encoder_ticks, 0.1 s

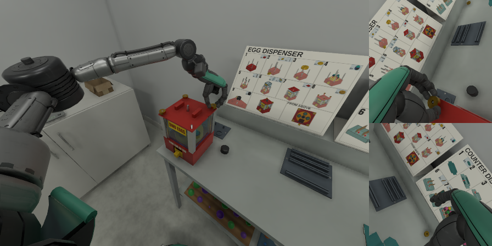R joints 160 95 -130 104 94 -76 -4, 458 -439 1087, -1 1 -100, 96 26 -1, 96, tips 15 -12 123, 24 106 124, 6 106 126, -10 41 66, -22 39 60. L joints 107 49 -93 93 103 -57 -12, 565 129 1027, 1 1 -100, -59 81 0, 18, tips 16 -29 124, 23 -62 124, 5 -63 125, -10 -42 56, -22 -41 51. Torso joints 246. Base. Head 25 34. Camera 132 38 1307, 68 35 -65, 42 -91 -5
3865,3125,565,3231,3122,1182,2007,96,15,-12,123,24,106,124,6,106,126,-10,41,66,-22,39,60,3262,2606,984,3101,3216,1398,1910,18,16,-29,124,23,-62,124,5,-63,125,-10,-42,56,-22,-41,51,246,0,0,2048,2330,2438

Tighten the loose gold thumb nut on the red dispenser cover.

3865,3124,565,3229,3123,1182,2006,96,15,-12,123,24,106,124,6,106,126,-10,41,65,-21,39,60,3198,2535,1065,2944,3379,1256,1513,3,15,-43,120,22,-58,123,6,-57,122,-10,-43,55,-21,-41,51,246,0,0,2048,2329,2439
